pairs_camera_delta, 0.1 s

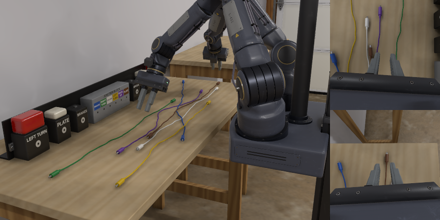R 256 -212 1909, 17 58 80, 94 14 -30, 23. L -76 -10 1352, -32 94 -8, -87 -26 42, 23. Base. Camera 530, -2 -94 -33

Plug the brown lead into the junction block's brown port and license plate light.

R: position x=-2 y=+8 z=+10 rotation rx=-2.9 ry=+5.7 rz=+0.9 | L: position x=+30 y=+7 z=+7 rotation rx=-4.5 ry=-2.8 rz=-5.2 | base forward=+0 left=+0 turn_left=+0.0
